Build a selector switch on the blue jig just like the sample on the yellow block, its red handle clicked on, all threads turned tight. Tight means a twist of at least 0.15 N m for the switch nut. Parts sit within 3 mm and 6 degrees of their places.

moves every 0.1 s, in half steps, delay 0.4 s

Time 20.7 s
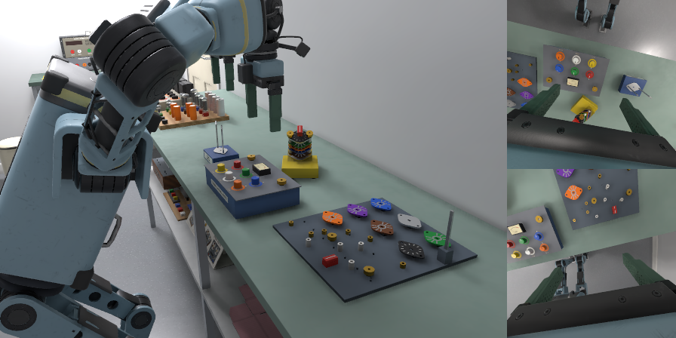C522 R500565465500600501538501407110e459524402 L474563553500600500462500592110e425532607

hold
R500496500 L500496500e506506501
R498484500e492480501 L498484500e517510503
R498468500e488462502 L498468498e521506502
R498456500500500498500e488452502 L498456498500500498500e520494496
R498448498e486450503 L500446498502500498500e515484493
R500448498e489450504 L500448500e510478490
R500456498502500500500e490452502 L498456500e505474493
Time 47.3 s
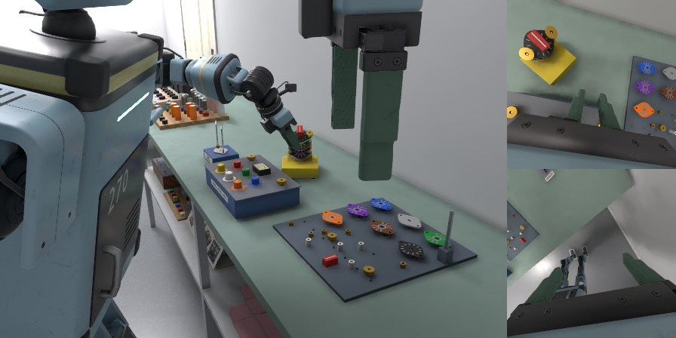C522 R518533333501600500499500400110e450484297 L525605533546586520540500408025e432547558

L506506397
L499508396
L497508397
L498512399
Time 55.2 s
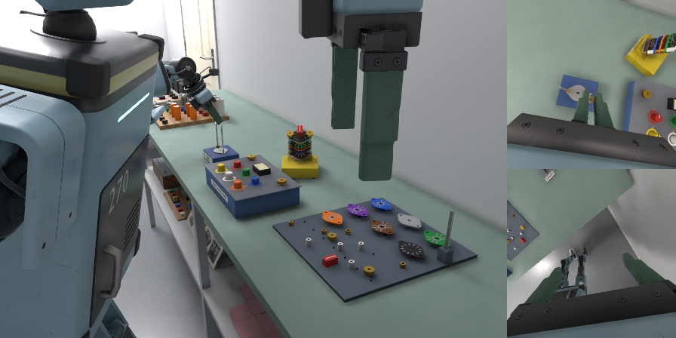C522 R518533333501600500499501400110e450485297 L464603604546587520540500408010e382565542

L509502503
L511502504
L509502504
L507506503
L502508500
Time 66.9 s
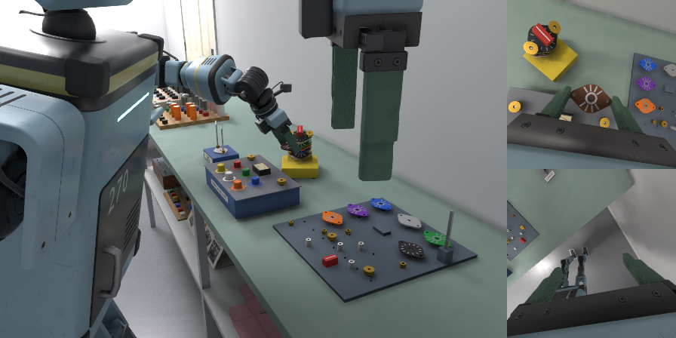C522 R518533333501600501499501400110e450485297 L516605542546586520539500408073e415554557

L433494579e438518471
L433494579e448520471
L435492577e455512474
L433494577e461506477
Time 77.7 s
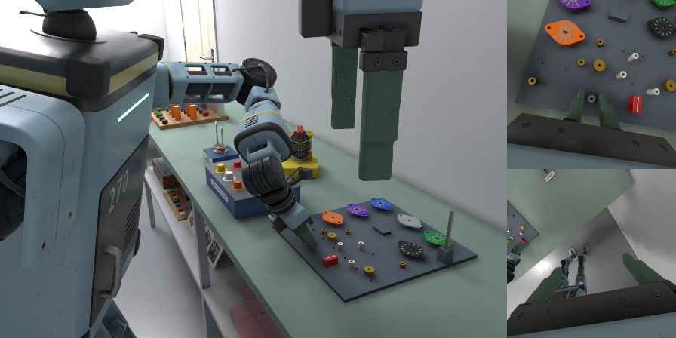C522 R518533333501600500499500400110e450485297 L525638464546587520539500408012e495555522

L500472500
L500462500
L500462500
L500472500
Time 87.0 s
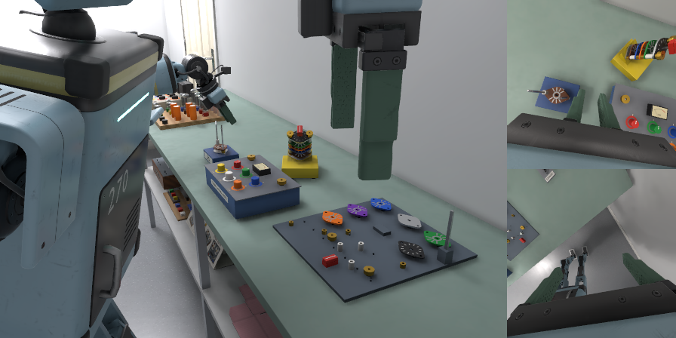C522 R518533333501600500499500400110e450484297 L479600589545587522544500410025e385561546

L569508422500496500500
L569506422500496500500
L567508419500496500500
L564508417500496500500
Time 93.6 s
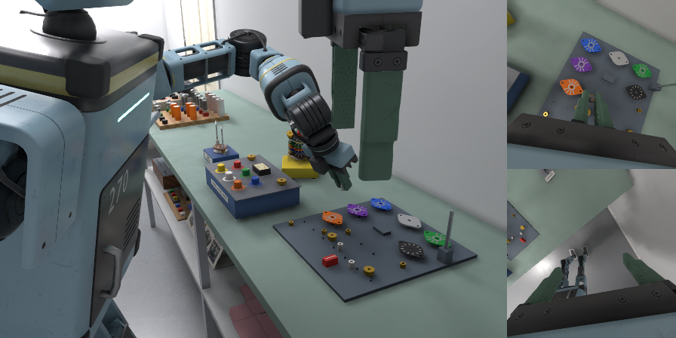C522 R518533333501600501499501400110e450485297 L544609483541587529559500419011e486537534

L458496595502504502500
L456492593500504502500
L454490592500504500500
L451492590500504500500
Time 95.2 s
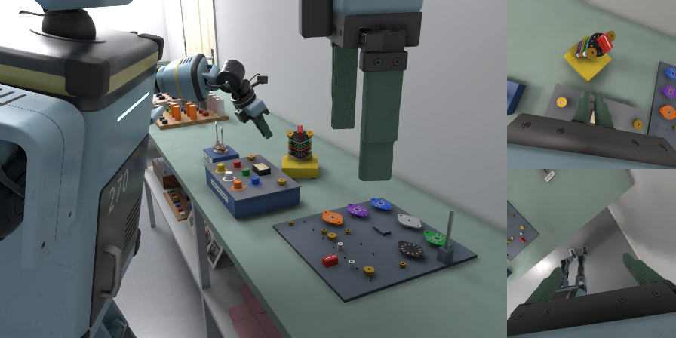C522 R518533333501600501499501400110e450485297 L500602563544587523547500412011e397559552

L432492575502506500500e465508478
L430492576e477506484
L432494575500504502500e484502489
L437498568500504500500e488500492
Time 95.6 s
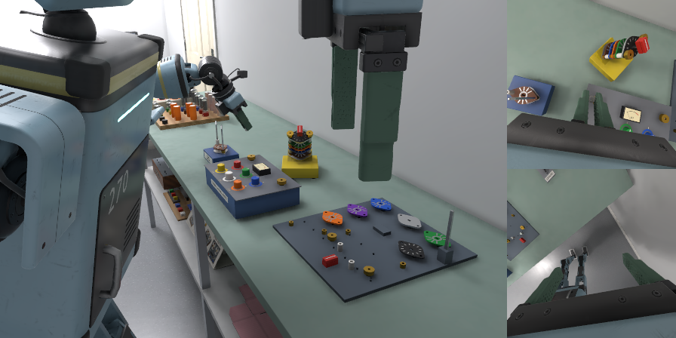C522 R518533333501600501499501400110e450485297 L485600580545587522544499410011e386562546

L446506559500504500500e493506493
L466516537
L488524514
L499518504
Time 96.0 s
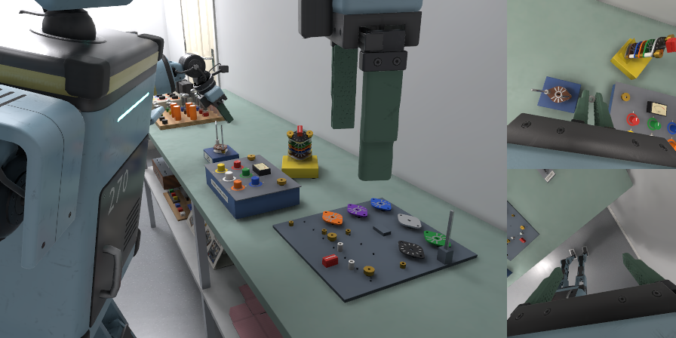C522 R518533333501600501499501400110e450485297 L470599597546587520541500409011e382563543

hold
L500500500
hold
hold
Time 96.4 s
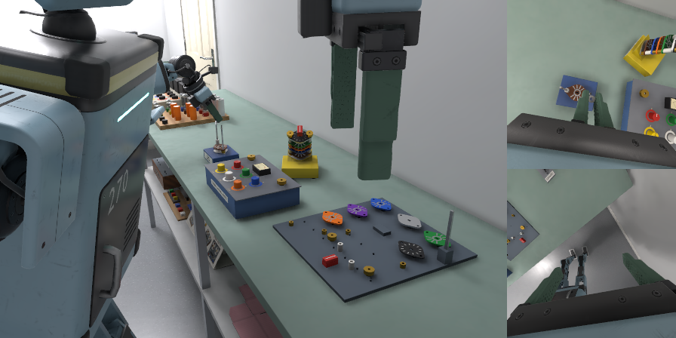C522 R518533333501600501499501400110e450485297 L463603604546587519540500408011e381564542

hold
L502500500
L506502501
L509502504
L509502504
L507504503
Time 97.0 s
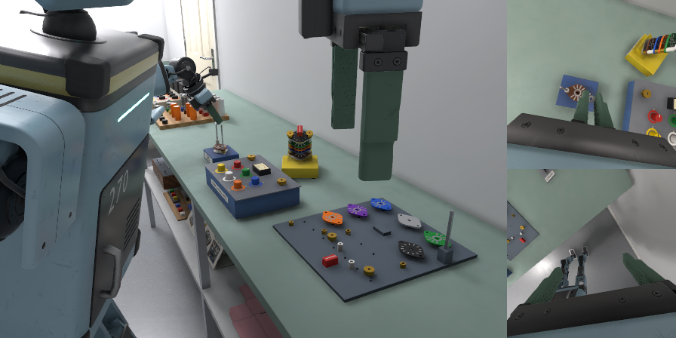C522 R518533333501600500499500400110e450485297 L464603604546587520540500408011e381564542

L504506501
L502508502
L500510500
L500508500
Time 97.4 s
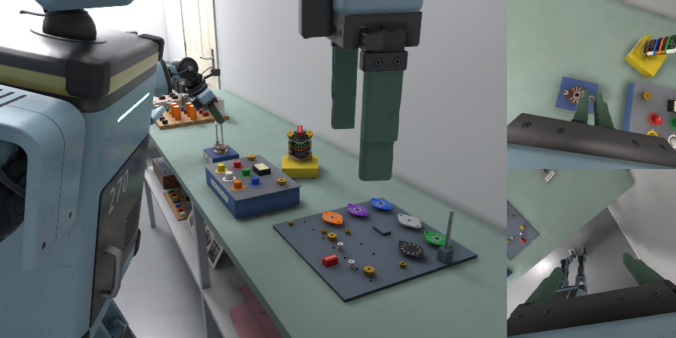C522 R518533333501600500499500400110e450485297 L465603605546587520540500408011e383563544

hold
hold
hold
L500514500
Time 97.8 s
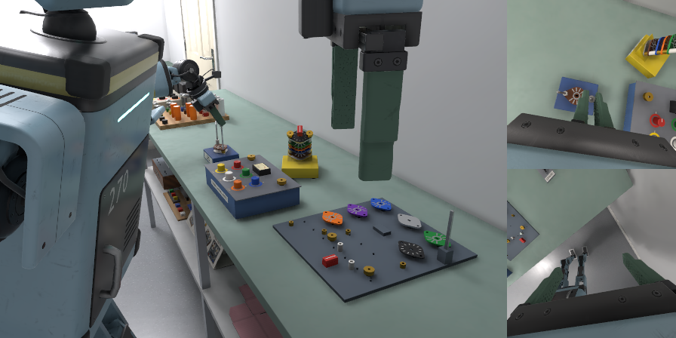C522 R518533333501600500499500400110e450485297 L466605605546587520540500408011e383564544

L500532500
L500552500e501518496
L500566500e501526492
L500564502e505526495
L500552500
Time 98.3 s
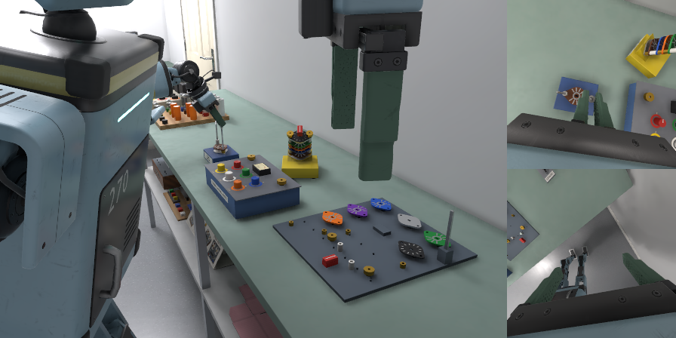C522 R518533333501600500499500400110e450485297 L466608605546587520540500408011e383564543

L500538500
L500526500500500500509
L500512500
hold
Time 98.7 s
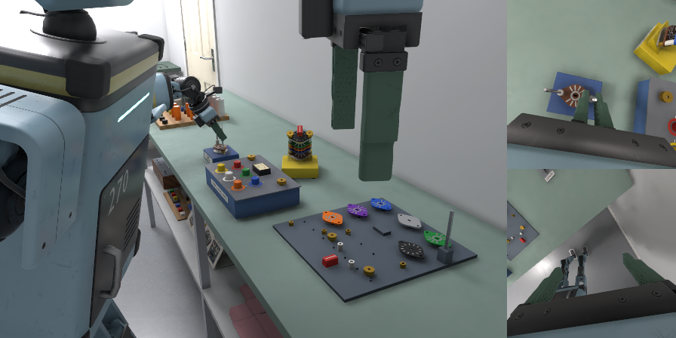C522 R518532333501600500499501400110e450484297 L466621605546587519540500408011e384569542

hold
hold
hold
L491486496
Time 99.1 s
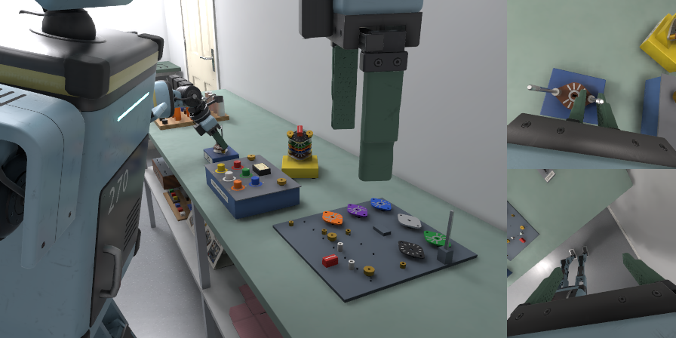C522 R518533333501600500499500400110e450484297 L466626605546587520540500408020e384570542

L482468491
L475444488e473484487
L475422488e475482488
L486406490e485476497
L503402491500500500540e497470507
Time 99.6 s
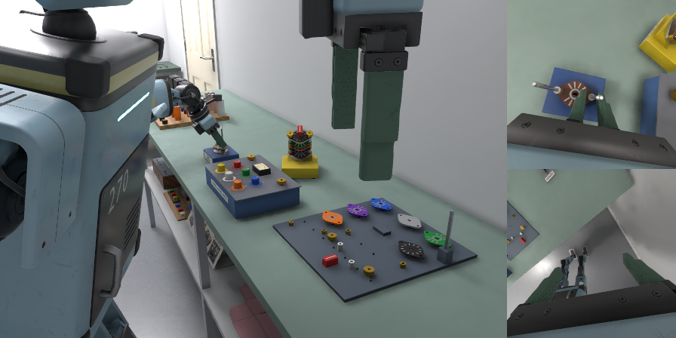C522 R518533333501600500499500400110e450484297 L464622604546587520540500408020e382569541

L532416476500500500540e506472513
L557438457500500500540e515478518
L573468442500500500540e524484520
L582492436500500500537e528490521
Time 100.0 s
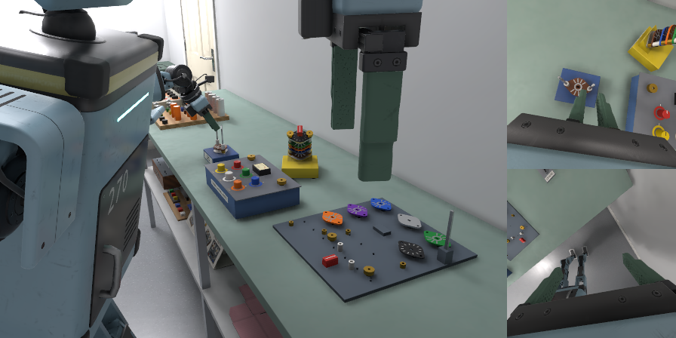C522 R518533333501600500499500400110e450485297 L461603602546587520540500408020e378564540

L586500434e537490526
L586498434e544488529
L583502432e550488530
L584500434e558486530
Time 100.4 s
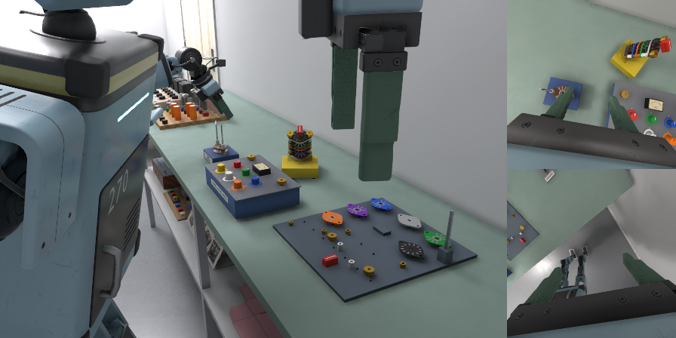C522 R518533333500600500499500400110e450485297 L476594590546587520540500408078e383560545

L584500434e567484531
L584500434e572482530
L584496434e576478527
L583502432
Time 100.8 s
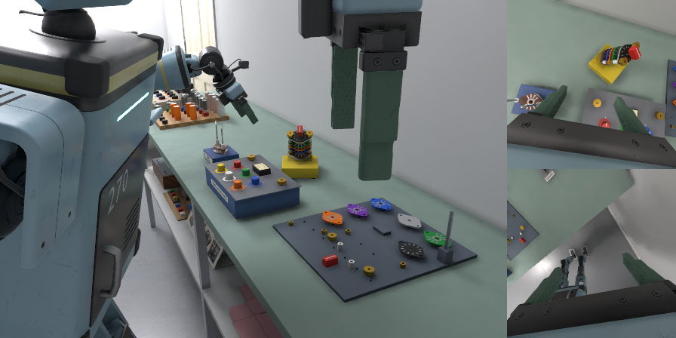C522 R518533333501600500499500400110e450485297 L495594575546586520540500408086e394557551

L585500432
L584498434
L582500434
L584498434
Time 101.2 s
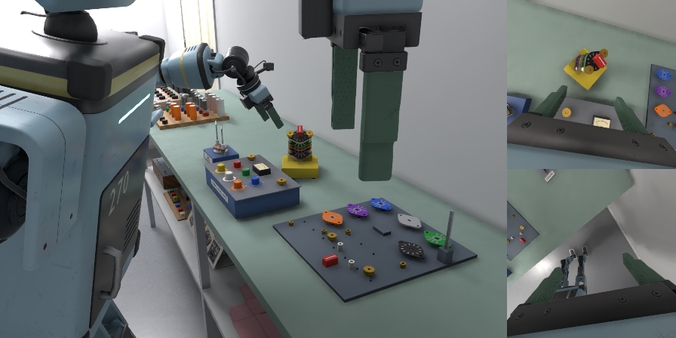C522 R518533333500600500499500400110e450485297 L513594560546586520540500408086e412552557

L584500434e604470493
L586500434e603468485
L586498434500502500500
L582504434
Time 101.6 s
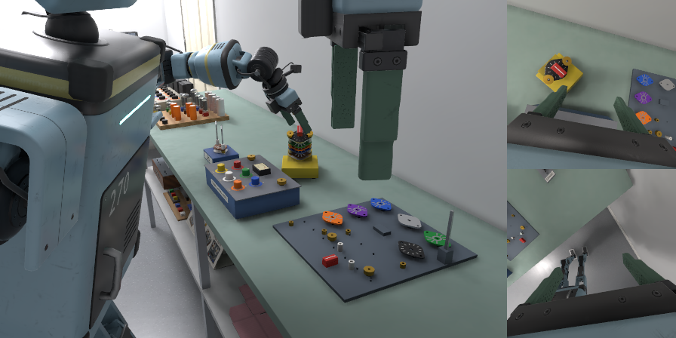C522 R518533333501600500499500400110e450485297 L532594545546586520540500408086e434547558

L583496432
L583498432
L584502434
L582510436
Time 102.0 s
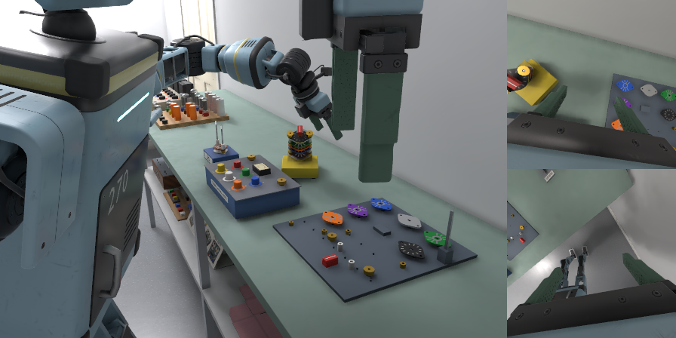C522 R518533333501600500499500400110e450485297 L550594530546587520539500408086e457541553

L573534442e577502443
L558560453e566514447
L535584471e542530464
L514600489e525542479
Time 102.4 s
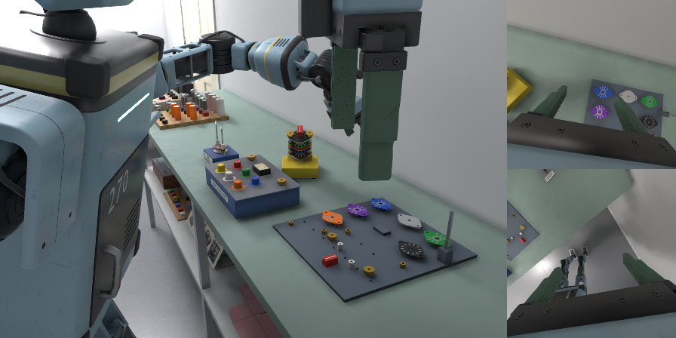C522 R518533333501600500499500400110e450485297 L569595515546587520539500408086e477539542

L504598499e514542487
L498590502e510538490
L500566500
L500544500
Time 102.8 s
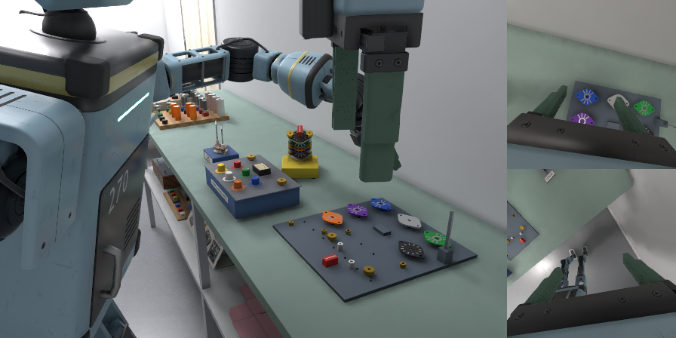C522 R518533333501600500499500400110e450484297 L578612508546587520539500408086e488544533

L498520500
hold
hold
hold
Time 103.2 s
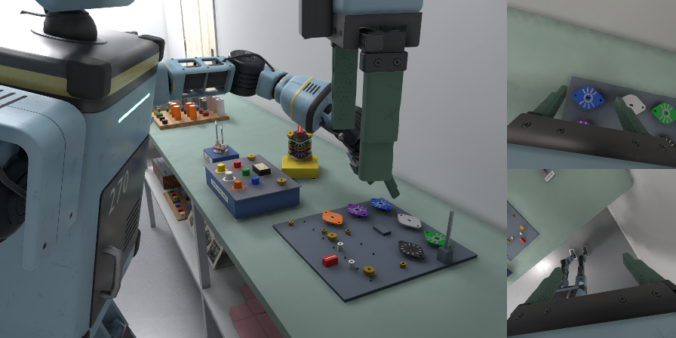C522 R518533333501600500499500400110e450485297 L578628508546587520539500408086e489551531

L500510502
L500522502
L498530502
L498532500
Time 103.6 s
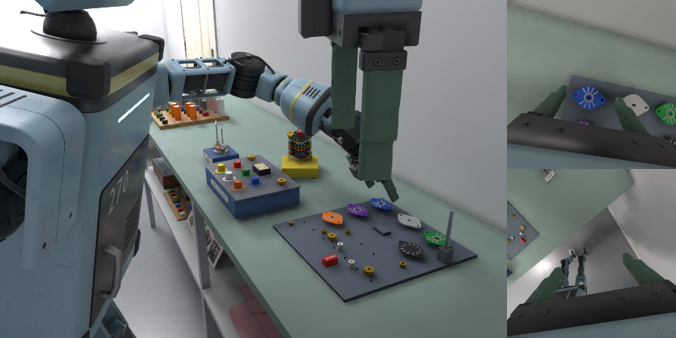C522 R518533333501600500499501400110e450485297 L577628508546587520539500408086e489551531

L498530500
L500522500
L500512502500498500500
L500504500
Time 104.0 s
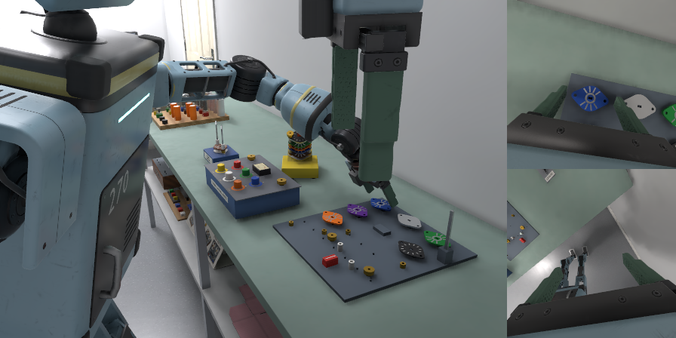C522 R518533333501600500499500400110e450485297 L577634508546587520539500408086e490554530

hold
L500498500500500500483
hold
L500500500
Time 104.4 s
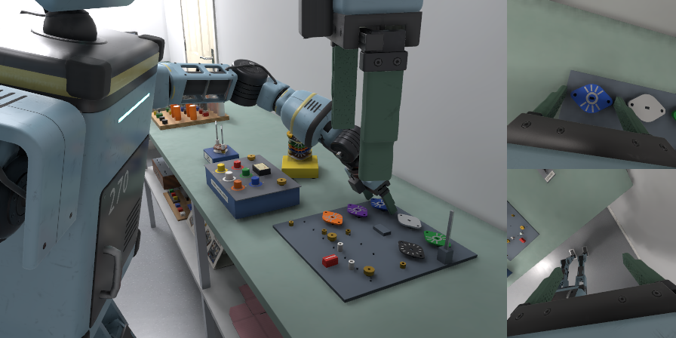C522 R518533333501600500499500400110e450485297 L577637508546587520540500408086e490556529

hold
L500498500
L500490500
L500478500
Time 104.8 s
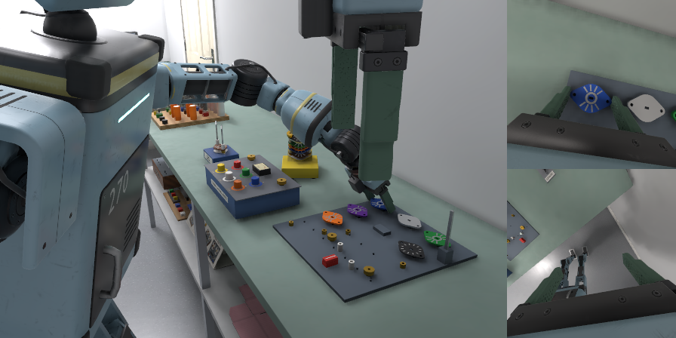C522 R518533333501600500499500400110e450485297 L577637508546587520540500408073e490556529

L500466500
L500460500
L500466500
L500478500
L500488500e500488500
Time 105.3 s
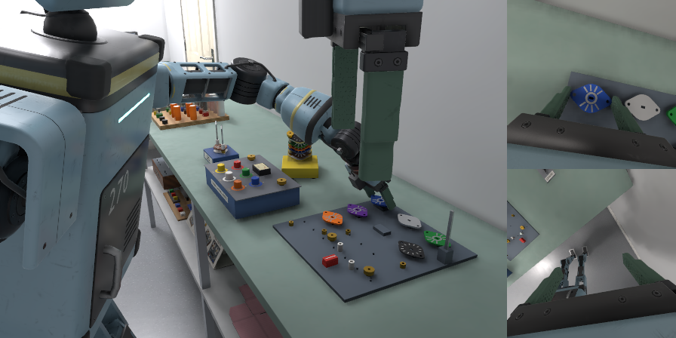C522 R518533333501600500499500400110e450485297 L577633508546587520540500408073e490554530

hold
hold
hold
hold
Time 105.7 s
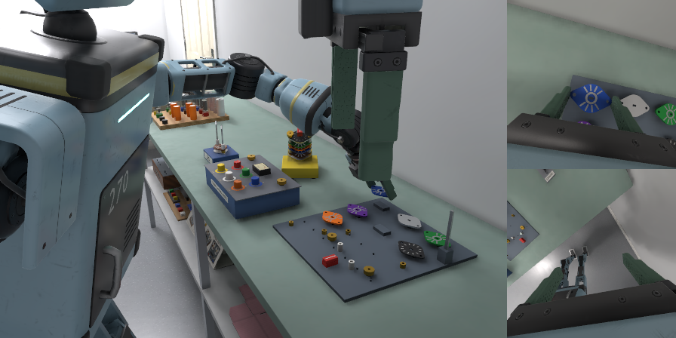C522 R518533333501600500499501400110e450485297 L577627508546587520540500408073e489551531

hold
L500484500
L500464500
L500438500
L498420502
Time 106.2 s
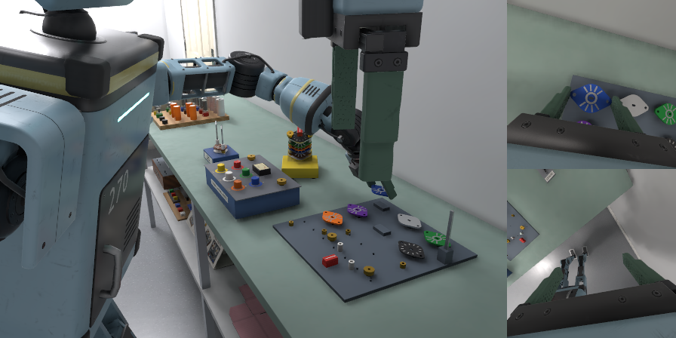C522 R518533333501600500499500400110e450484297 L577627508546587520540500408073e489551531

L496406503
L489402508e479456518
L470414526e463460531
L447436544
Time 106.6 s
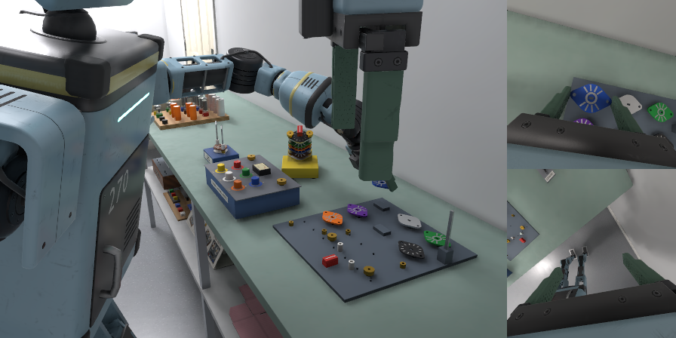C522 R518533333501600500499500400110e450484297 L577617508546586520540500408073e487546533

L431464557
L424484565
L421498569
L421500567
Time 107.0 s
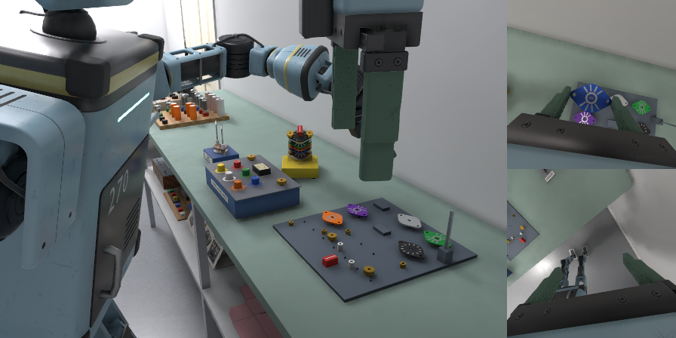C522 R518533333501600501499501400110e450485297 L572598512546586520540500408073e479538540

L420500565
L421500567
L421502567
L421502567
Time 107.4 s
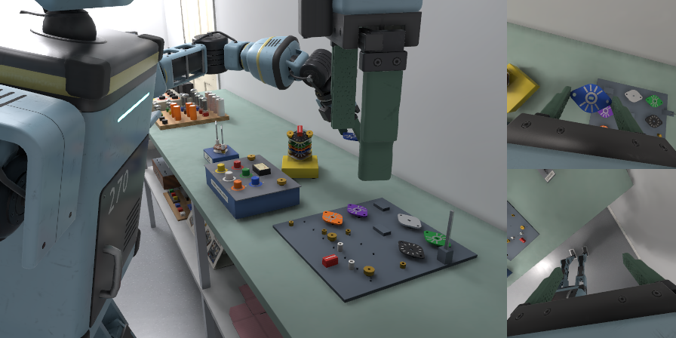C522 R518533333501600501499501400110e450485297 L555594527546586520540500408073e459541552

L421502567
L421500567
L420500565e406526499
L421500567e411532492
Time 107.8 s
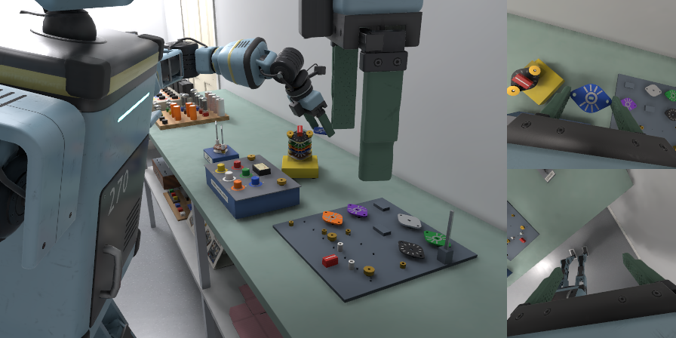C522 R518533333501600501499501400110e450485297 L538594542546586520540500408073e438545558

L421502567
L423500567
L421502567
L421500567500500500500e433522476
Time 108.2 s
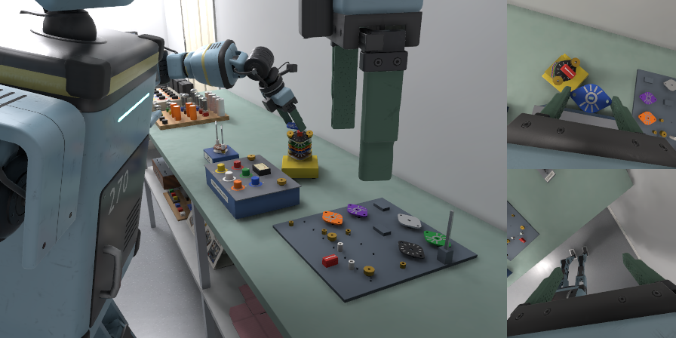C522 R518533333501600501499501400110e450485297 L520594557546587520540500408073e417551558

L421500567e436524473
L420500565e444518474
L421500567e451514474
L421500567e455508476
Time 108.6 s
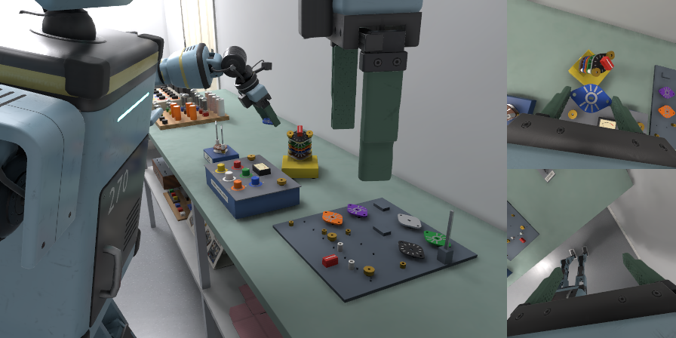C522 R518533333501600501499501400110e450485297 L502594572546587520540500408073e399556553

L421500567e464508478
L421500567e472512481
L421500567
L424504565
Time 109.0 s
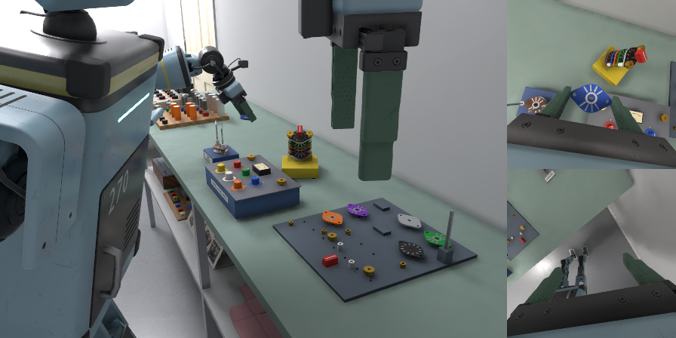C522 R518532333501600501499501400110e450484297 L485594587546587520540500408073e388559548

L435522555
L451538542
L472540523e497516494
L490534510e499520494
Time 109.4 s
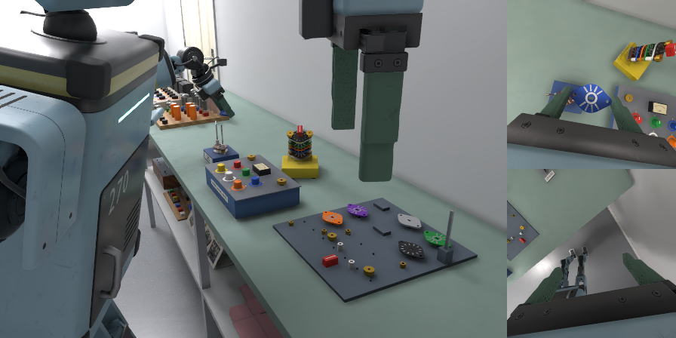C522 R518533333501600501499501400110e450485297 L467594602546587520540500408073e382560544

L500520502e499510496
hold
hold
hold
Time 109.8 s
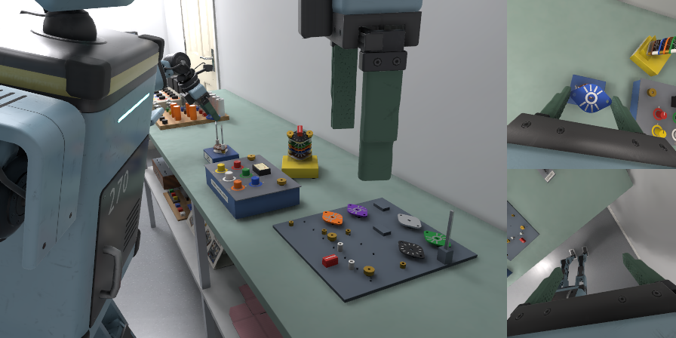C522 R518533333501600501499501400110e450485297 L458602610546587520540500408073e381563543

hold
L504502501
L509502503
L509502504
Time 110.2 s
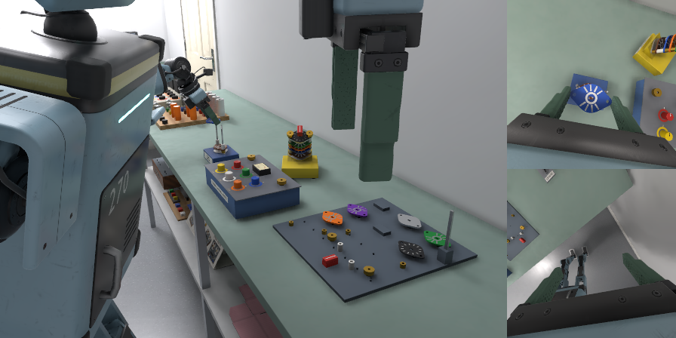C522 R518533333501600500499500400110e450485297 L458603610546587520540500408073e381564543

L509502504
L509504503
L509504503
L509502504
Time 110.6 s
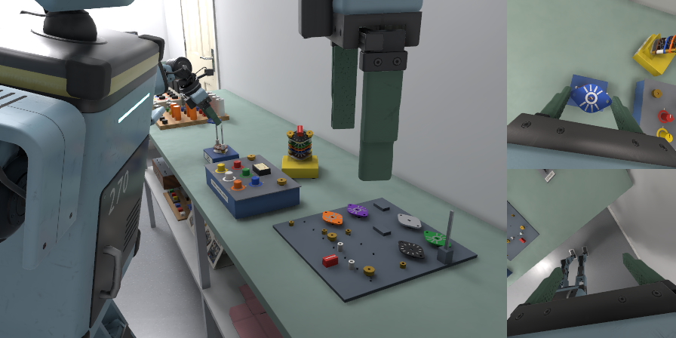C522 R518533333501600500499500400110e450485297 L460604610546587520540500408073e383563543

L509502504
L507506503
L504508501
L502510500
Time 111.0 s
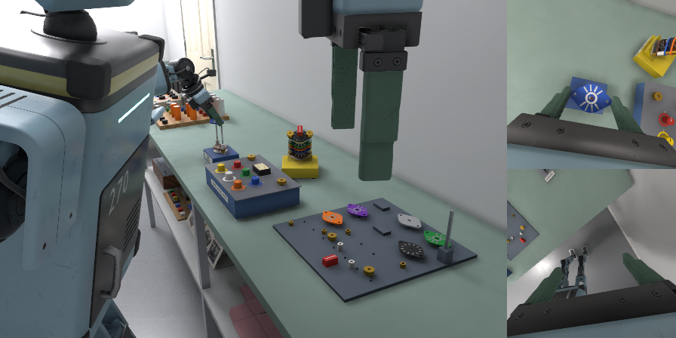C522 R518533333501600500499500400110e450485297 L461605611546587520540500408073e384563544

L500510500
hold
hold
hold
